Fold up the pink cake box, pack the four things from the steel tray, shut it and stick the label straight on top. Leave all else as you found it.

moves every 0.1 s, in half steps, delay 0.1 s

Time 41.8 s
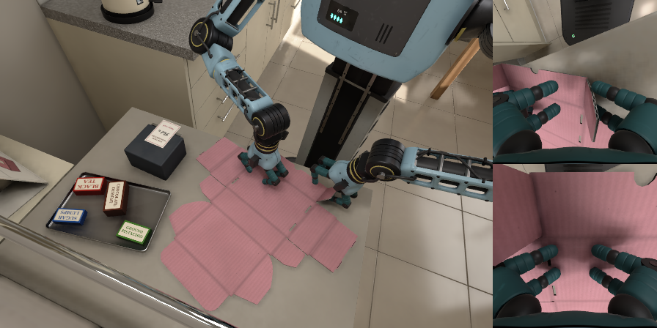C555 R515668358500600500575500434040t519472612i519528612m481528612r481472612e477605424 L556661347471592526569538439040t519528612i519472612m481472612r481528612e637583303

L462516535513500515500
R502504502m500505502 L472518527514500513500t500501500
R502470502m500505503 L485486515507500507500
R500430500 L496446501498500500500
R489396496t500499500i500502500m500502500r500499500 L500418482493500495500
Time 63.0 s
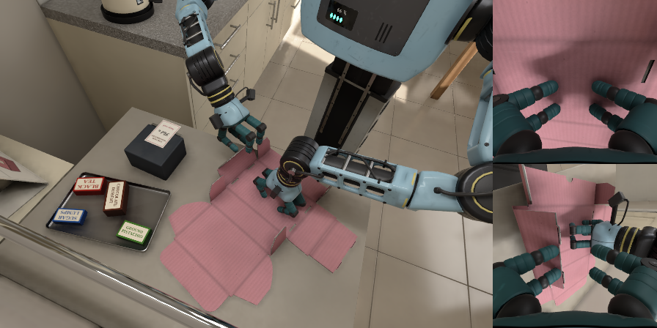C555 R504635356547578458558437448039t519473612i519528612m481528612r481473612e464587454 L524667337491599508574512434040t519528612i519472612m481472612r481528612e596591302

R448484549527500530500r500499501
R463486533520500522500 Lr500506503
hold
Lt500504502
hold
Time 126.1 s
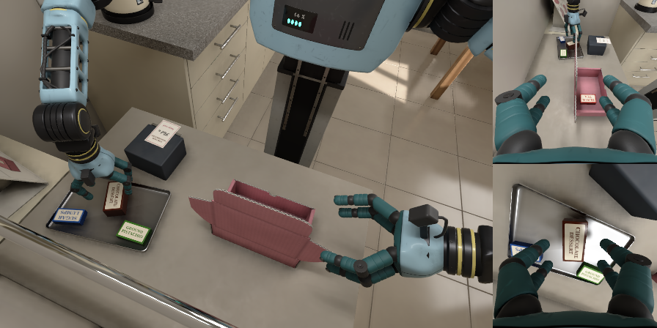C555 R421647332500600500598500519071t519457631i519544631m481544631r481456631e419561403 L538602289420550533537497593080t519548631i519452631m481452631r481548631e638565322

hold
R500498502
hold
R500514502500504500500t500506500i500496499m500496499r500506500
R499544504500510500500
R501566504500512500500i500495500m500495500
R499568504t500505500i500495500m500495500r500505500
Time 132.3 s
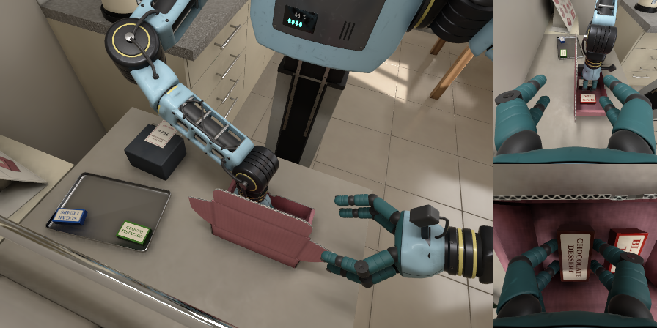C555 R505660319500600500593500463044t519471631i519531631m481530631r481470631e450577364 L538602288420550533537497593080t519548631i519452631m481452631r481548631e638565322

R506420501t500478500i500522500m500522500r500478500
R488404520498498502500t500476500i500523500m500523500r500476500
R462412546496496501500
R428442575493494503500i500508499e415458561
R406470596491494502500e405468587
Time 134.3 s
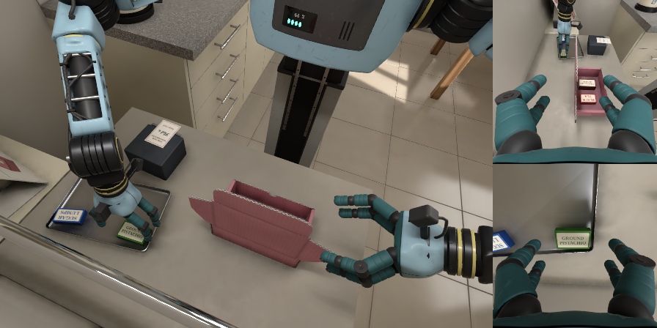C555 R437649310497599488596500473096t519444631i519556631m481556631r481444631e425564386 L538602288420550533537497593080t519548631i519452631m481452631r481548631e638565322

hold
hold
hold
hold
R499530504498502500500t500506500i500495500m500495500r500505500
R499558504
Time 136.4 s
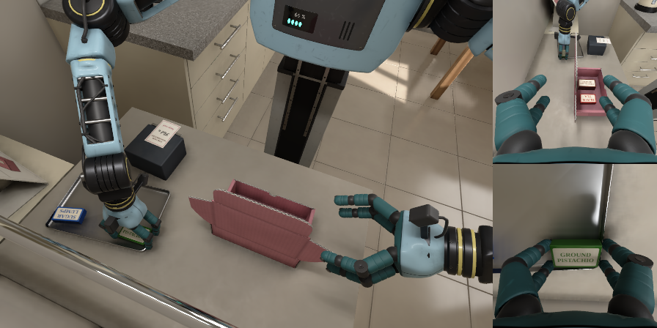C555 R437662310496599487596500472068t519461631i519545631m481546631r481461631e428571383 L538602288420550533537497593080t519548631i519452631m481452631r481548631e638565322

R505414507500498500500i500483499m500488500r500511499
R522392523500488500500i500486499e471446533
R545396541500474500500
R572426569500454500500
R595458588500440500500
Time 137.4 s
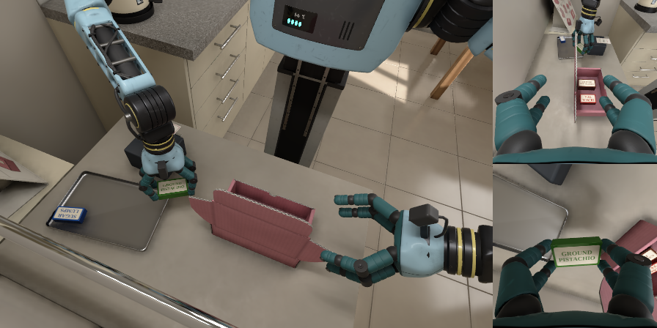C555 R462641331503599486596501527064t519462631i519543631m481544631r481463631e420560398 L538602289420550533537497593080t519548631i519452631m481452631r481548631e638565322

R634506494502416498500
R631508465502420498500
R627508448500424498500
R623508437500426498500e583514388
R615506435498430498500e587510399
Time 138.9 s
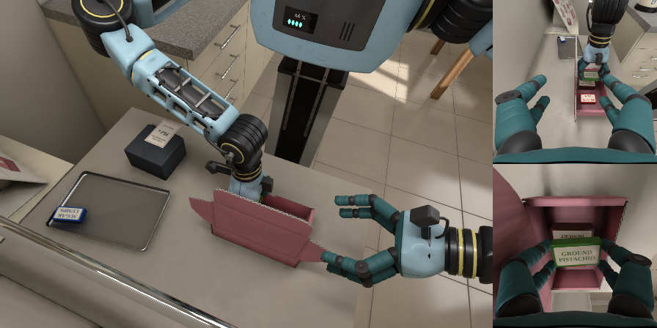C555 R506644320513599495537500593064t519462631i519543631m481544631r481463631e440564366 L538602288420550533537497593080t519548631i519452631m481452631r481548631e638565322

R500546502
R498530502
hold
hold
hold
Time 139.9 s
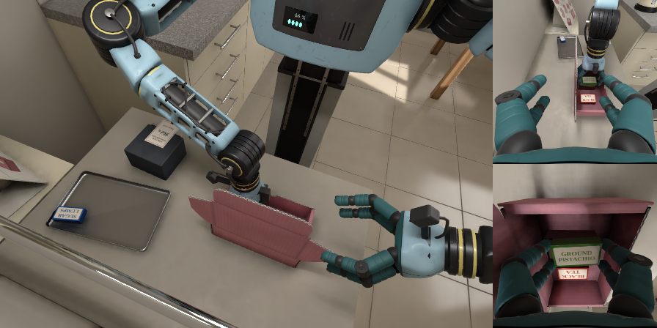C555 R505653321513599495537500593068t519460631i519544631m481545631r481462631e442569366 L538602288420550533537497593080t519548631i519452631m481452631r481548631e638565322

R474432517500528500500t500490500i500508500m500509500r500489500
R455434530500550500500t500493500i500505500m500506500r500491500
R442458535500564500500i500501500m500500499r500494500
R453484530500554500500i500498500m500496500
R474496517
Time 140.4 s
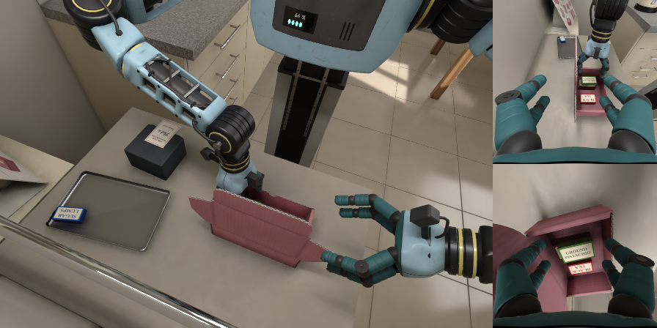C555 R498643325511599491562500578082t519452631i519550631m481551631r481452631e435565372 L538602289420550533537497593080t519548631i519452631m481452631r481548631e638565322

Rm500498500
hold
R500498502500500500500
hold
hold
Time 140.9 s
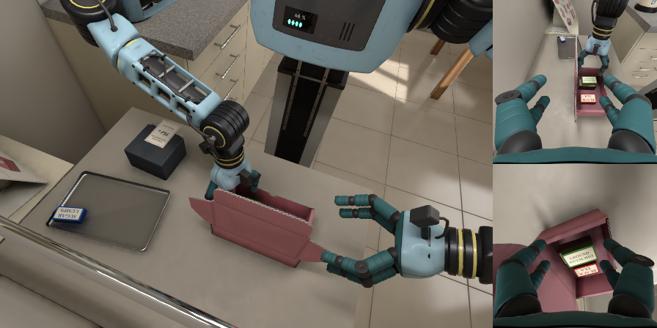C555 R496643326510599491568500573080t519452631i519548631m481548631r481452631e433564375 L538602288420550533537497593080t519548631i519452631m481452631r481548631e638565322

hold
hold
R474498517500528500500t500512500i500488500m500488500r500511500e484492519
R451496533500558500500
R430496545500580500500t500512500i500488500m500488500r500511500
R424496546500586500500t500505500i500490500m500495500r500511500
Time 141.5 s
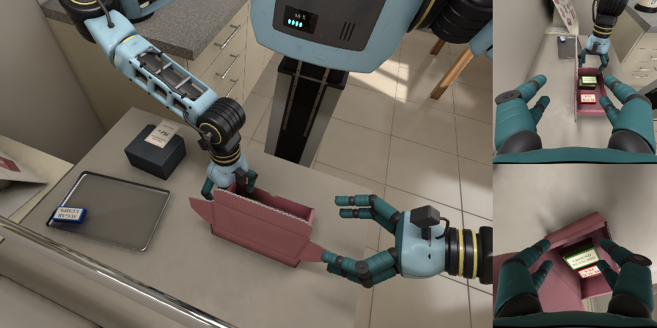C555 R493643328509599489577500564065t519460631i519541631m481541631r481458632e430563378 L538602288420550533537497593080t519548631i519452631m481452631r481548631e638565322

R420496543500586500500t500505500i500495500m500495500r500505500
R415496536500586500500t500504500i500496500m500495500r500505500
R411496529500586500500i500496499m500495499r500504499
R402498521500588500500t500506499i500490498m500490498r500510498
R392498509502588502500t500502500i500496500m500497500r500504500e481488553
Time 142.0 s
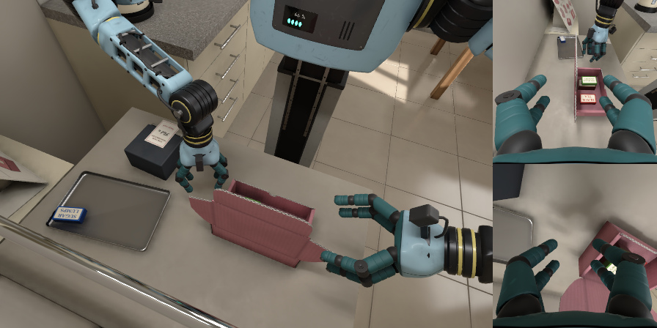C555 R475642336501599486600499505048t519468631i519532631m481532631r481468631e422563393 L538602289420550533537497593080t519548631i519452631m481452631r481548631e638565322

R382498497502588502500t500499500i500501500m500501500r500499500
R371498483502586502500i500504501
R361498471500586502500
R352500463500586502500
R349500458500586502500
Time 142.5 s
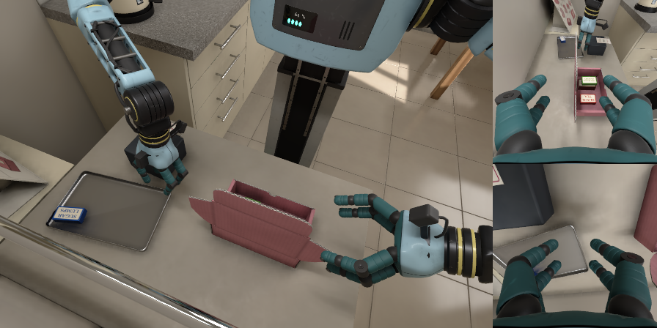C555 R450642334492599489583500444045t519469631i519530631m481530631r481470631e418561403 L538602289420550533537497593080t519548631i519452631m481452631r481548631e638565322

R346500455500586502500
R346500453500586502500m500500501e509502463
R348500452498586502500e514506450
R354504455498584502500e521510437
R377526461499570504500e529522426
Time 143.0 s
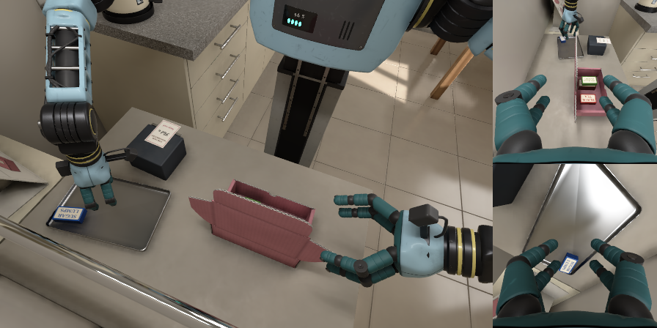C555 R417643325488599496533500406046t519469631i519531631m481531631r481469631e419562399 L538602289420550533537497593080t519548631i519452631m481452631r481548631e638565322

R408548472499552504500
R446546483499530504500
hold
hold
hold
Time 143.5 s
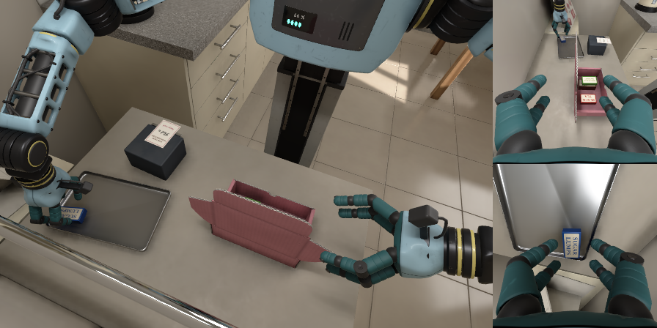C555 R398649319487599501496501400046t519469631i519531631m481531631r481469631e425567387 L538602288420550533537497593080t519548631i519452631m481452631r481548631e638565322

hold
hold
hold
R504500501
R504498501
hold
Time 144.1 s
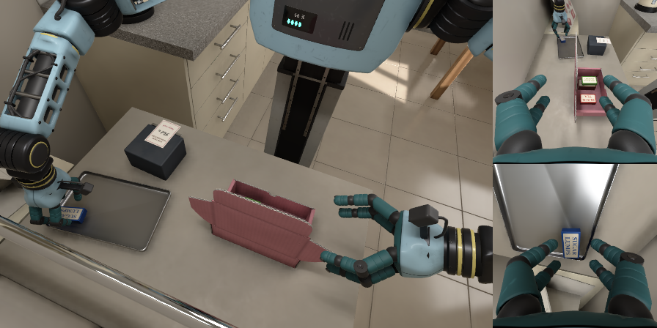C555 R398650319486599501497500400046t519469631i519531631m481531631r481469631e425567387 L538602288420550533537497593080t519548631i519452631m481452631r481548631e638565322

hold
hold
R496524507500502500500
R492548511500504500500
R492564511
R496562507
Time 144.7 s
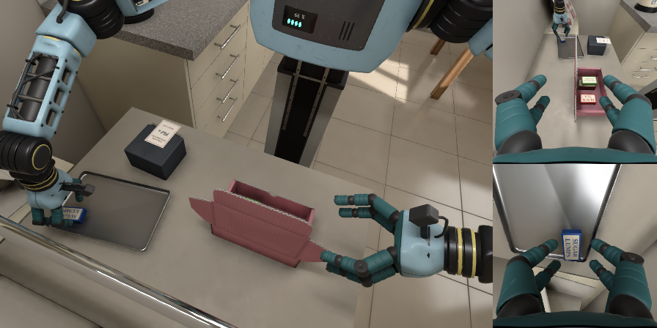C555 R398653319486599501496500400046t519469631i519531631m481531631r481469631e426568387 L538602289420550533537497593080t519548631i519452631m481452631r481548631e638565322

R501542504
hold
hold
Rm500502500
hold
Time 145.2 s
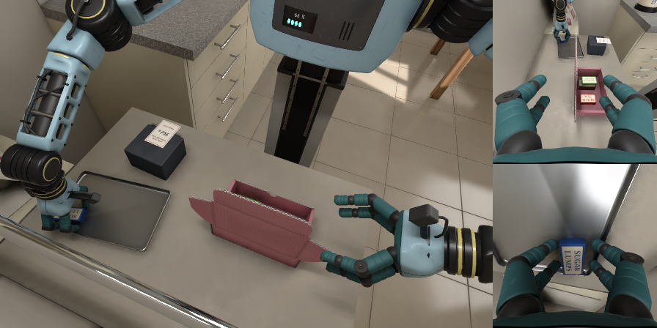C555 R397661320486599501495500400046t519469631i519531631m481530631r481469631e428573384 L538602289420550533537497593080t519548631i519452631m481452631r481548631e638565322

hold
Rm500503500
R500498502
hold
Rm500503500
hold
Rm500503500
Rm500503500
hold
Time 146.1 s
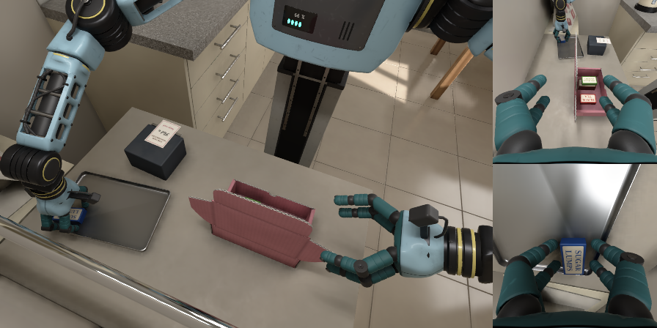C555 R397661320486599501495500400046t519469631i519531631m481531631r481469631e428573384 L538602289420550533537497593080t519548631i519452631m481452631r481548631e638565322

R500500502t500505500i500495500m500496500r500505500
R500504502
Rt500505500i500495500
Rt500505500i500495500m500495500r500505500
Rt500505500i500495500m500495500r500505500
Rt500505500i500495500r500505500
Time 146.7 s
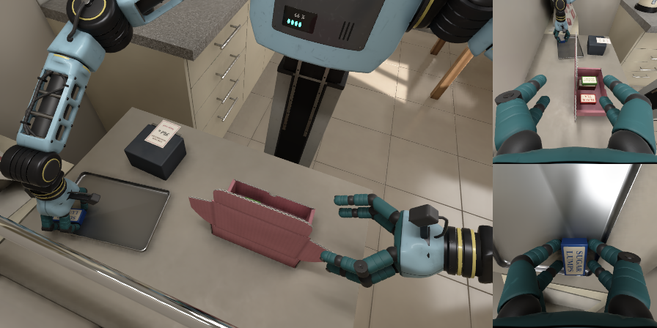C555 R397662320486599501495500400035t519474631i519526631m481528631r481474631e429573384 L538602289420550533537497593080t519548631i519452631m481452631r481548631e638565322

Rt500501500i500499500m500499500r500501500
Rt500503499i500493498m500494499r500506499
R501498504t500507498i500487496m500488497r500511497
R502494502t500510497i500483495m500484495r500515495
R502468502
R504430503m500486496
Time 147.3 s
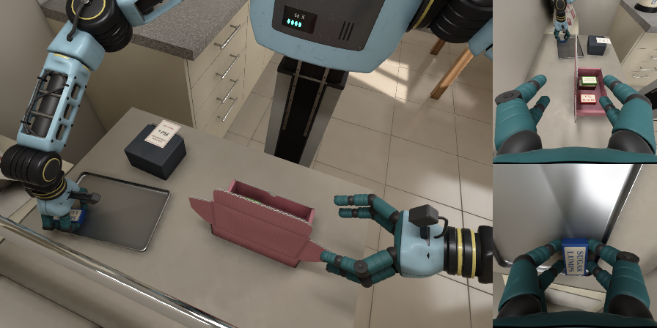C555 R397661320486599501495500400031t519477631i519524631m481524631r481477631e428573384 L538602288420550533537497593080t519548631i519452631m481452631r481548631e638565322

R517400505500498500500
R542392512500490500500e464440548
R578410519500482500500
R613442528500472498500
R636472533500466498500
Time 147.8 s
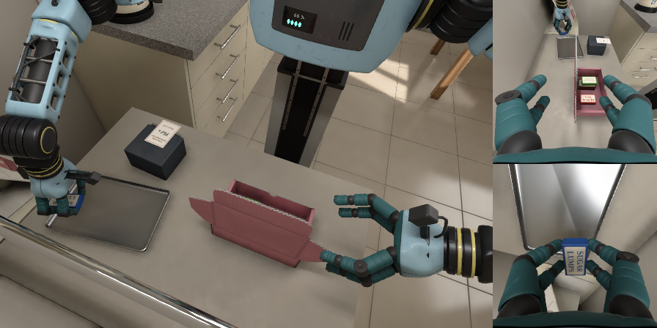C555 R405643322485599499502500400031t519477631i519524631m481524631r481477631e422564393 L538602289420550533537497593080t519548631i519452631m481452631r481548631e638565322

R650488536500464498500
R654496537500462498500
R654498537502462498500e500500502
R654500537502462498500e505502487
R654500535502462498500e507502475
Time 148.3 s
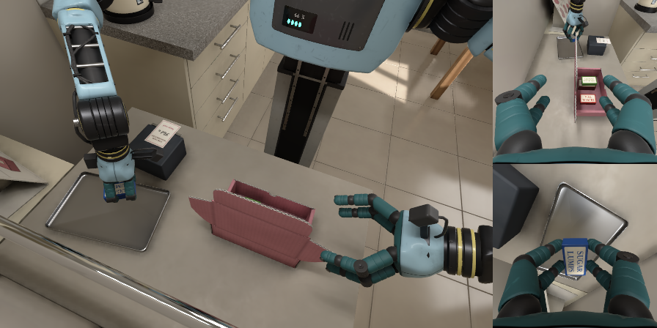C555 R436641329486599496528500404031t519477631i519524631m481524631r481477631e419561400 L538602289420550533537497593080t519548631i519452631m481452631r481548631e638565322

R654502526500460498500e514508458
R653502518500460498500
R650502505500458498500
R646502492500458498500
R641502477500458498500
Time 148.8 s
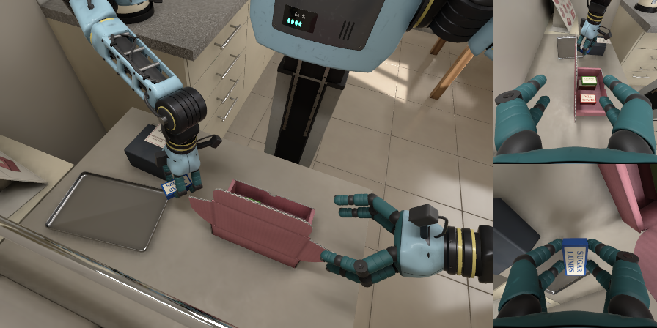C555 R467641333487599492554500416031t519477631i519524631m481524631r481477631e423563391 L538602289420550533537497593080t519548631i519452631m481452631r481548631e638565322

R638502464500458498500e567514399
R633504457500458498500
R628504452500458498500
R627504448498458498500
R627504448498458498500
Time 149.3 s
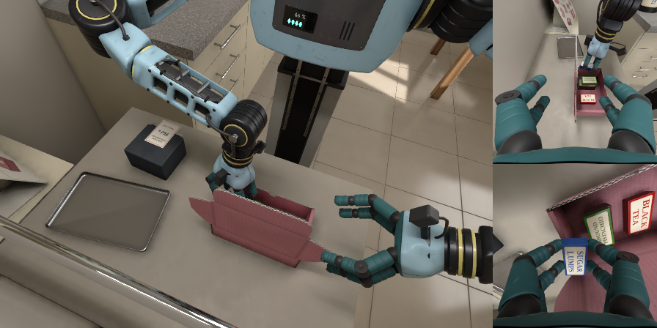C555 R496642324490599490577501437031t519477631i519524631m481524631r481477631e437567371 L538602288420550533537497593080t519548631i519452631m481452631r481548631e638565322

R625504445498458498500
R625504445498458500500
R603502455498466500500e590504455
R562500474498478500500
hold
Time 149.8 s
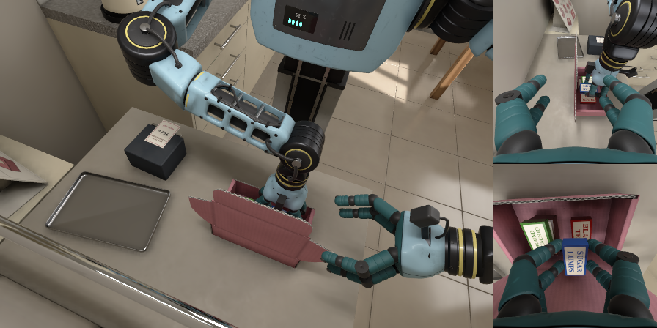C555 R522643313494599488592501461031t519477631i519524631m481524631r481477631e458570357 L538602288420550533537497593080t519548631i519452631m481452631r481548631e638565322

R502498500498498498500
hold
hold
hold
R500530502 Lt500494500i500507501m500505500r500495500
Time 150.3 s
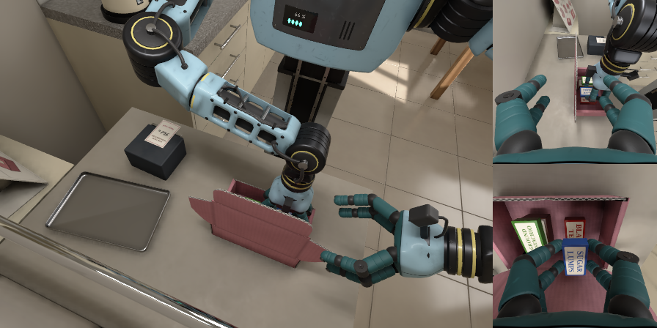C555 R523643313495599487593500463031t519477631i519524631m481524631r481477631e461570355 L538602288420550533537497593080t519548631i519452631m481452631r481548631e638565322

R498558502 Lt500488500i500513501m500511500r500489500
R498572502 Lt500488500i500512500m500511500r500489500
R500562502 Lt500488500i500511500m500511500r500489500
R499538504 Lt500488500i500511500m500512500r500489500
R499518504 Lt500488500i500512500m500512500r500488500
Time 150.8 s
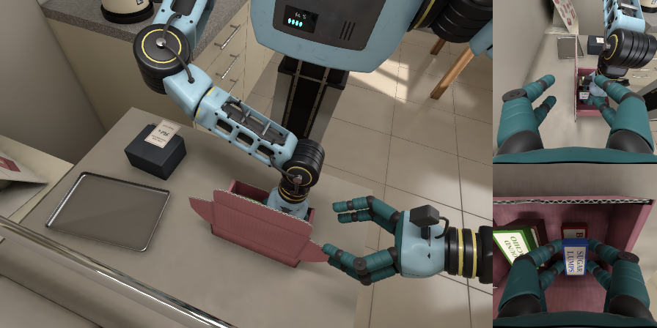C555 R523655312495599488593500463031t519477631i519524631m481524631r481477631e463575356 L538602288420550533537497593052t519533631i519465631m481464631r481536632e638565322

Lt500495500i500507500m500512500r500489500
Lt500496500i500506500m500506500r500494500
Li500503499m500502499r500498499
Lt500492498i500510497m500508497r500491497
Lt500499500i500502500m500502500r500498500
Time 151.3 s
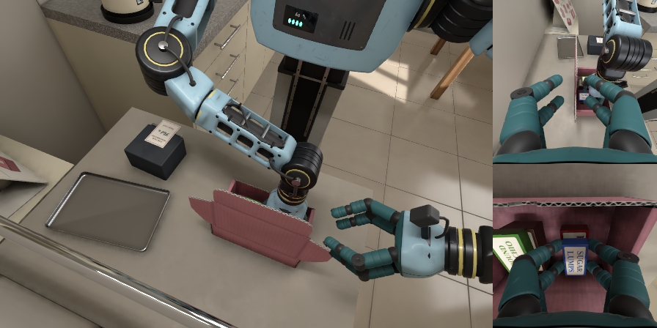C555 R523656313495599487593500463031t519477631i519524631m481524631r481477631e464576357 L538602288420550533537497593032t519524631i519475631m481475631r481525631e638565322

L497498504
Lr500502501
hold
hold
R500502502t500507498i500489497m500490497r500511497
Rt500502499i500496499m500496499r500504499
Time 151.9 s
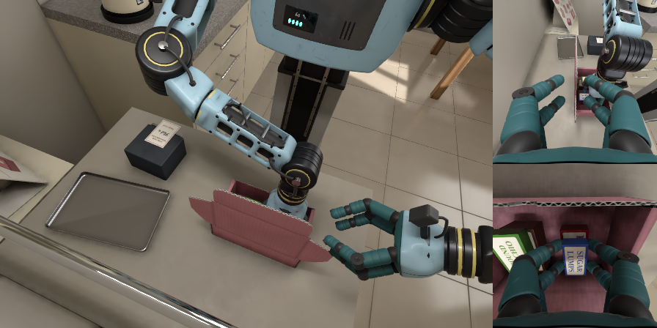C555 R523656313495599487593500463031t519477631i519524631m481524631r481477631e464576357 L538602288420550533537497593030t519523631i519477631m481477631r481523631e638565322

Rt500499500i500501500m500501500r500499500
R499492504t500497500i500503500m500503500r500497500
R499472504t500495500i500505500m500505500r500495500
R498448502t500493500i500506500m500507500r500493500
R498432502t500495500m500504500
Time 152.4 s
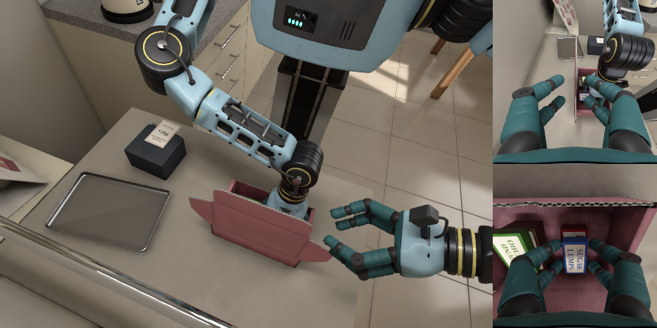C555 R523654313495599487593500463039t519473631i519528631m481528631r481473631e464576356 L538602288420550533537497593030t519523631i519477631m481477631r481523631e638565322

R498432502i500502500e489466492
R499450504r500499500e493472493
R500474502
hold
hold
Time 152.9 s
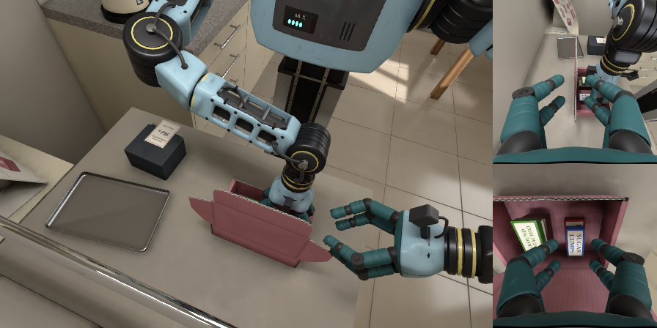C555 R523643313495599487593500463046t519469631i519531631m481531631r481469631e461570355 L538602288420550533537497593030t519523631i519477631m481477631r481523631e638565322

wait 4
R497500504
hold
hold
hold
R455490522490472498500t500505500i500494500m500494500r500506500 L480510508t500494500i500506500m500505500r500495500
R410480543480446496500t500501500i500497500m500497500r500503500 L460522515
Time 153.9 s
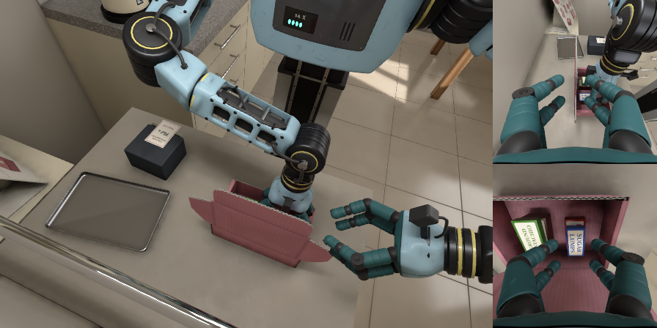C555 R523643313495599487593500463046t519469631i519531631m481531631r481469631e461570355 L538602288420550533537497593030t519523631i519477631m481477631r481523631e638565322

R372472560473424495500t500508498i500486497m500487497r500513497 L445532522t500494500i500506500m500506500r500495500
R362470569471418492500t500504500i500495500m500495500r500505500 L440532525498500500500t500494500i500506500m500506500r500495500
R362472569473416493500t500504501i500496501m500496501r500504501e354448649 L451528523t500494500i500506500m500505500r500495500
R366470567473418495500t500502501i500498501m500498501r500502501 L462524519t500494500i500506500m500506500r500495500
R369470564473418495500t500504501 L475516513t500494500i500506500m500506500r500495500
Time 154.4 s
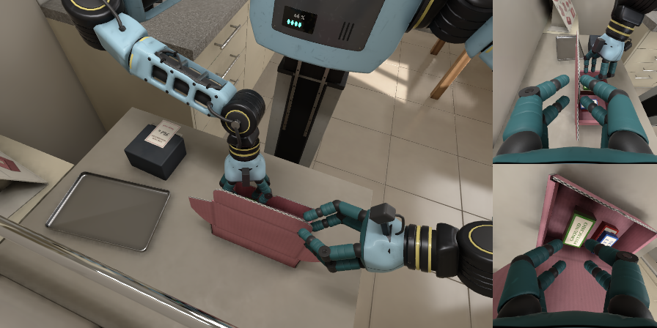C555 R500639323510595470599494511030t519476630i519522631m481522630r481478630e432563375 L528608292420550533537497593012t519514631i519485631m481485631r481516631e633569319

R370470562471418494500t500505499i500491498m500492498r500509498 L484510509t500494500i500506500m500506500r500495500
R375466553471416492500t500513495i500480492m500480492r500520492 Lt500494500i500506500m500506500r500495500
R384458538471418492500t500504499i500494499m500494499r500506499 Lt500497500i500506500m500506500r500495500
R411442505471420494500t500498501i500506502m500505502r500494502 Lt500500499i500501499r500495500
R441428470471424494500t500494503m500511504 Lt500496498i500504498m500503498r500498499
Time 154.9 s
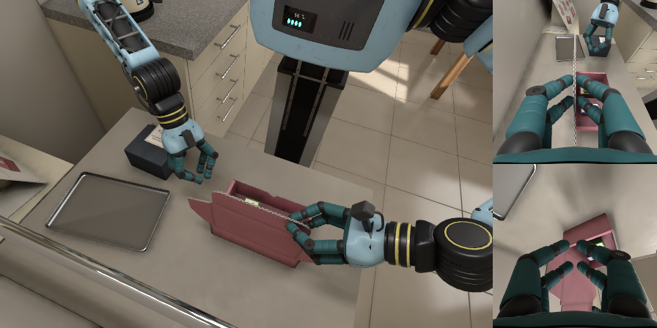C555 R473632334534587465574498567006t519486628i519508627m481509627r481491627e416555413 L524610293420550533537498593000t519508632i519492632m481492632r481509631e631570318

R483416433474434495500 Lt500488495i500515493m500513493r500488494
R515416415481448494500i500504501 L501500504495500503500t500481490i500526485m500524485r500477486
R526438432489468496500 L512500523475500511500t500478487i500532479m500531480r500471481e531490518
L522502545449500521500m500530480
L528506565427500530500
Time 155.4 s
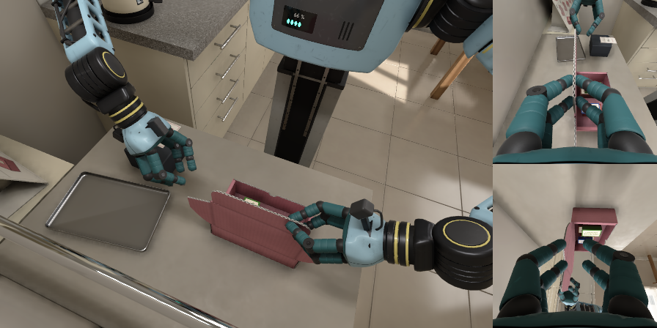C555 R469616323553580470538509592023t519480631i519519631m481520631r481481631e417552410 L524610294419550531537502593000t519506631i519493631m481494631r481507630e632570319

L531512571414500534500
R502498502 L529520569409500537500t500480489
L526524562409502539500
L521526551416502534500
L517526538423500530500m500527481r500471481
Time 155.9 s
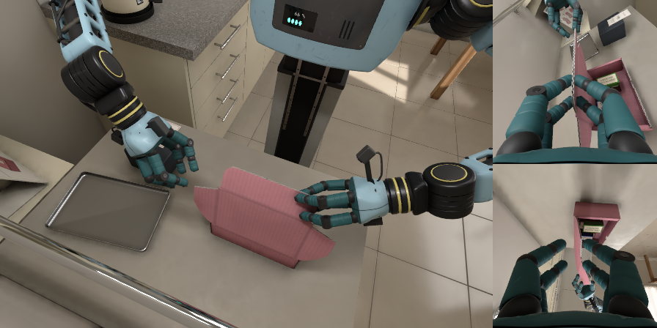C555 R470614321553579471537510592023t519480631i519520631m481520631r481480631e417552408 L529613307408539504529561574000t519505630i519492632m481495630r481508631e647569333

L512526531427500526500
L509528524423500530500
L509530518418498535500
L510532510411496537500e454652662
L511534506411496537500e420648668
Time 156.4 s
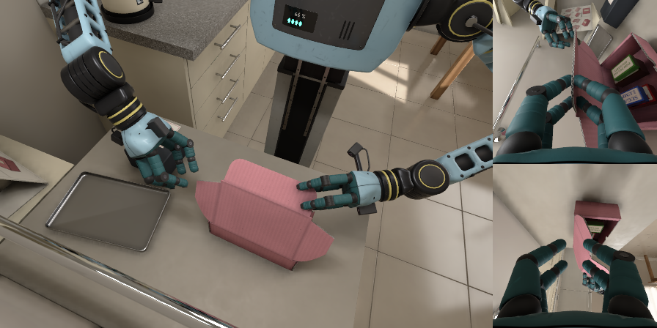C555 R470614321553579471537510592023t519480631i519520631m481520631r481480631e417552408 L531618313402515490512595529000t519504630i519492632m481495630r481508631e650586351

L508536502412496534500e400626637
L502536498414496532500e392598591
L497532493416496532500e386578553
L496526491425498530500e393560524
L497516493449498521500
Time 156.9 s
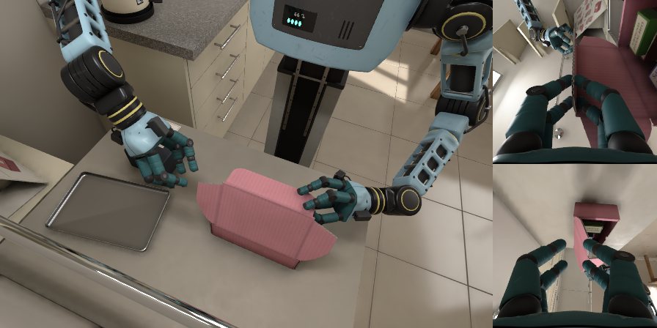C555 R469614322553579470537510592023t519480631i519520631m481520631r481480631e417552408 L532624313402482489486593467000t519504630i519492632m481495630r481507630e631611377

L498508498
Lt499482490i500533478
hold
hold
hold
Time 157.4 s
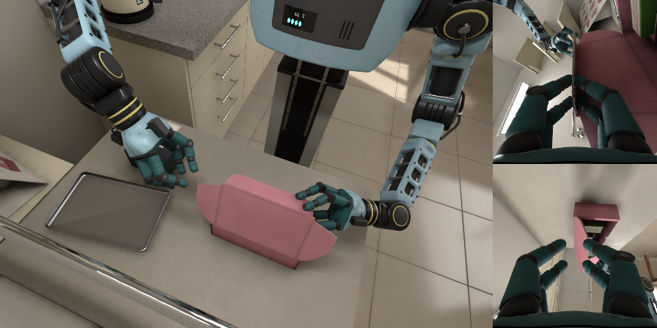C555 R470614321553579470537510592023t519480631i519520631m481520631r481480631e417552408 L532626313404471494479582447000t518505630i519492632m481495630r481507630e622616378

hold
hold
R502500500
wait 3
L500492500520500492500t500487493i500525485m500520488r500478487
L500484500540500483500t500496498i500508497m500506497r500493497
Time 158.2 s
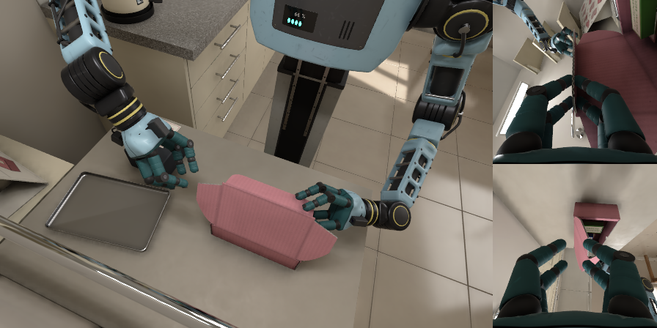C555 R470615321553579470537510592023t519480631i519520631m481520631r481480631e417552408 L532626313404472494479583448000t518505630i519492632m481495631r481507630e622615377

L500474498562500474500t500501500i500499500m500499500r500502500
L501468496578500468500t500503500i500497500m500497500r500504500e592444467
L500462490589498464500t500506500i500495500m500496500r500506500e608422426
L497458483595500462500t500515500i500488499m500487500r500514500e610394379
L500456478593500461500t500512500i500488498m500487499r500509500e593368349
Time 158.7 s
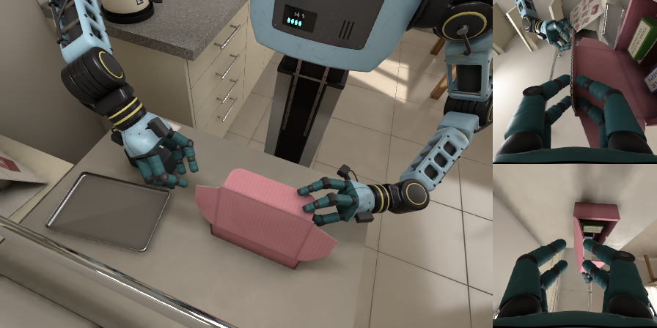C555 R470615321553579470537510592023t519480631i519520631m481520631r481480631e417552408 L531620311401498486498600495007t518510631i519486632m481490631r481512631e637607373

L507456473589500464500i500490498m500492500e569350345
L526458472580498467500t500502500i500497499e549350377
L546458472567498470500i500502500e536362420
L574458476541504478500
L590460479513512486500e533396498
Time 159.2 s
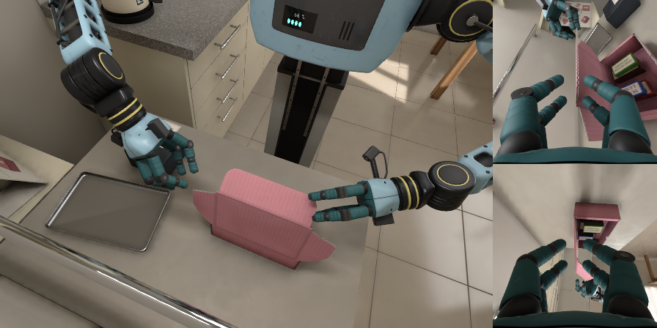C555 R470615321553579471537510592023t519480631i519520631m481520631r481480631e417552408 L536612305404528494521583551026t518520631i519478631m481480631r481520631e652578346

L577472481481528494500i500502500e520458514
L553488480456542497500
L535502476441550499500
L527510475435552499500
L523510476435552499500
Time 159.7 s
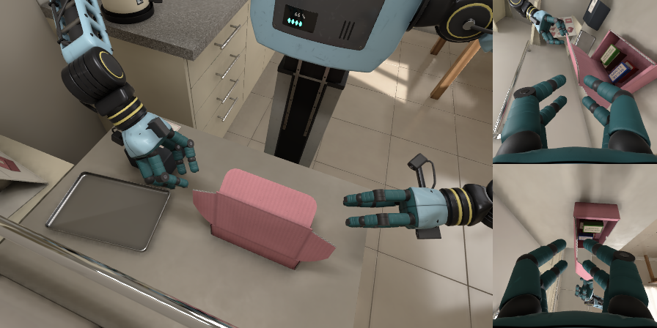C555 R470615321553579470537510592023t519480631i519520631m481520631r481480631e417552408 L549609300407534510536589527024t518520631i519480631m481480631r481520631e655569346

L523508478435552499500
L523508478435552499500
L523508478435552499500
L521508478435550499500
L519508477433550499500
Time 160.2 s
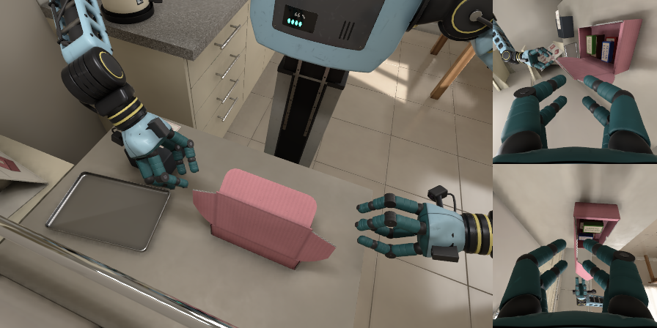C555 R470615321553579470537510592023t519480631i519520631m481520631r481480631e417552408 L554611296414544526535588468024t518520631i519480631m481480631r481520631e649580342

L512506480433550499500e471512470
L503506484435552497500e472508468
L492504488435552497500
L484504491435550497500
L479504492435550499500
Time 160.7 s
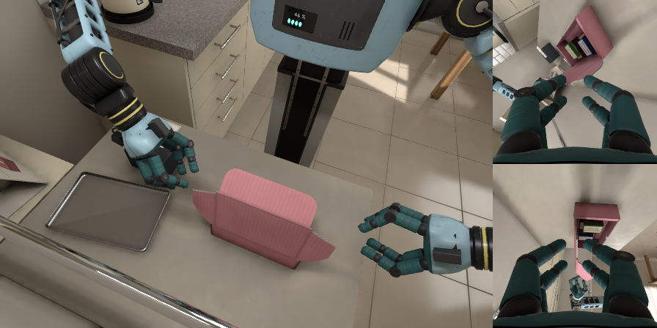C555 R470615321553579471537510592023t519480631i519520631m481520631r481480631e417552408 L556613291426559532515560422024t518520631i519480631m481480631r481520631e643583336

L479504492435550499500
L479504494433550499500
L479504494433550499500
L479504494435550499500
L481504494439548498500
